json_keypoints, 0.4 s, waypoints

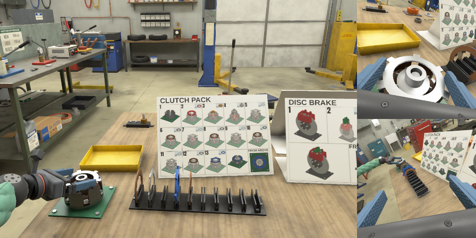R 702 -168 1122, 39 89 -22, 90 -42 -14, 110. L 827 680 891, 76 -58 -29, -61 -80 0, 102. Base. Camera 61 390 1359, 94 -2 -35, -2 -100 -1
{"right": {"points": [655.0, -275.5, 1148.7, 643.7, -140.7, 1130.7, 760.0, -195.9, 1113.2]}, "left": {"points": [736.1, 750.0, 925.0, 790.5, 631.8, 890.7, 864.5, 728.7, 890.4]}, "base": [0.0, 0.0, 0.000]}

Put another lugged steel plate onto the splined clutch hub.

{"right": {"points": [654.7, -275.7, 1148.7, 643.4, -140.9, 1130.8, 759.8, -196.1, 1113.4]}, "left": {"points": [736.6, 751.5, 918.5, 787.6, 629.6, 884.5, 867.6, 732.0, 885.3]}, "base": [-0.2, -0.2, 0.000]}
